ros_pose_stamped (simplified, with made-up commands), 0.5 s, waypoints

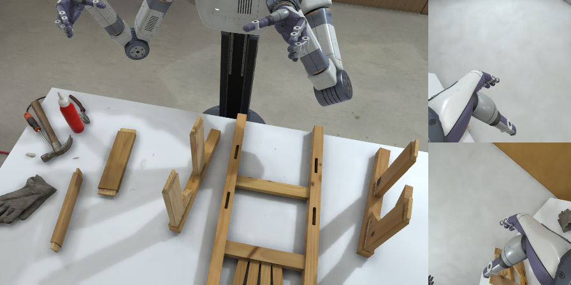R 405 -378 1284, 49 87 8, 87 -50 1, 96, tips 15 -12 123, 21 106 124, 4 106 125, -13 107 122, -28 104 102. L 526 138 1405, 84 -53 15, -50 -84 -21, 96, tips 15 12 123, 21 -106 124, 4 -106 125, -13 -107 122, -28 -104 102. Base. Camera 1133 150 1887, -54 -12 -83, -22 98 0
right_pose: {position: {x: 0.4048, y: -0.3780, z: 1.2840}, orientation: {x: -0.584, y: -0.342, z: -0.638, w: 0.368}}
right_gripper: {position: 0.0960}
right_thumb: {thumb_x: 0.0149, thumb_y: -0.0120, thumb_z: 0.1231}
right_index: {index_x: 0.0211, index_y: 0.1056, index_z: 0.1242}
right_middle: {middle_x: 0.0039, middle_y: 0.1063, middle_z: 0.1253}
right_ring: {ring_x: -0.0125, ring_y: 0.1067, ring_z: 0.1216}
right_little: {little_x: -0.0281, little_y: 0.1044, little_z: 0.1022}
left_pose: {position: {x: 0.5262, y: 0.1384, z: 1.4046}, orientation: {x: 0.604, y: -0.248, z: 0.746, w: 0.132}}
left_gripper: {position: 0.0960}
left_thumb: {thumb_x: 0.0150, thumb_y: 0.0120, thumb_z: 0.1231}
left_index: {index_x: 0.0211, index_y: -0.1057, index_z: 0.1242}
left_middle: {middle_x: 0.0040, middle_y: -0.1062, middle_z: 0.1253}
left_ring: {ring_x: -0.0126, ring_y: -0.1069, ring_z: 0.1215}
left_little: {little_x: -0.0282, little_y: -0.1044, little_z: 0.1022}
base: {forward: 0.0000, left: 0.0000, turn_left: 0.000}

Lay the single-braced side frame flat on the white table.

right_pose: {position: {x: 0.4980, y: -0.2481, z: 1.1886}, orientation: {x: -0.685, y: -0.387, z: -0.478, w: 0.391}}
left_pose: {position: {x: 0.5265, y: 0.1401, z: 1.4044}, orientation: {x: 0.604, y: -0.248, z: 0.746, w: 0.132}}
base: {forward: 0.0000, left: -0.0001, turn_left: 0.000}
